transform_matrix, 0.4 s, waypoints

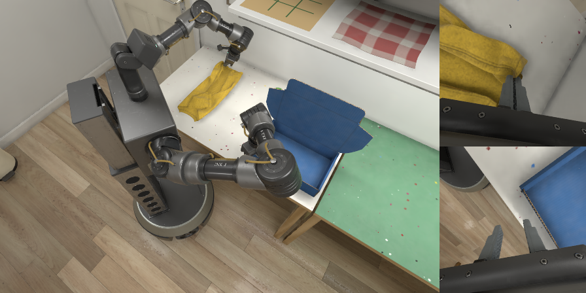R 400 -270 137, 0 0 -100, 98 17 0, 37. L 570 398 45, -20 39 -90, 60 78 20, 2. Base. Camera 84 -675 1060, 19 47 -86, 92 -39 -1
right matrix: -0.173 0.985 -0.001 0.400 0.985 0.173 0.002 -0.270 0.002 -0.001 -1.000 0.137; gripper: 0.037
left matrix: -0.776 0.597 -0.204 0.570 0.496 0.777 0.389 0.398 0.390 0.201 -0.899 0.045; gripper: 0.002
base: 0.000 0.000 0.000

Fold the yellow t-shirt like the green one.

right matrix: -0.173 0.985 -0.002 0.400 0.985 0.173 0.002 -0.270 0.002 -0.001 -1.000 0.137
left matrix: -0.784 0.595 -0.175 0.578 0.503 0.775 0.383 0.385 0.364 0.212 -0.907 0.038; gripper: 0.017
base: 0.000 0.000 -0.001
